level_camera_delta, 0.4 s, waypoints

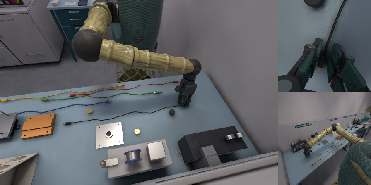R 291 665 392, 5 95 -32, -18 32 93, 22. Base. Camera 692, 3 82 57, 100 -3 0

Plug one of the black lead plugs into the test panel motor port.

R500506497500500500478 B500500500
